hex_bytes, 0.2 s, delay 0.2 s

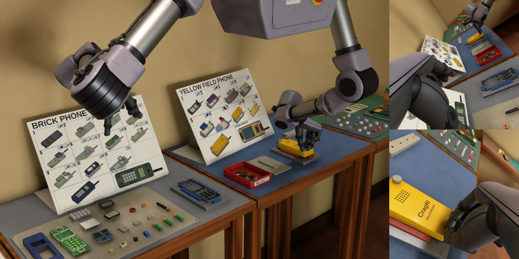R 385 710 1621, -1 100 1, 83 0 56, 5, tips 15 35 125, 21 57 126, 5 54 125, -12 43 55, -28 40 51. L -223 479 1300, 14 99 11, -64 17 -75, 96, tips 15 12 123, 26 -105 124, 5 -106 125, -16 -106 122, -40 -102 103. Base. Camera 767, -1 36 93, 100 3 0

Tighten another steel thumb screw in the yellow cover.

7F9802801809808D56FFF800800800800800800800800800800800800800800800800800800800800800000800800800800800800800800800800800800800800800800800800
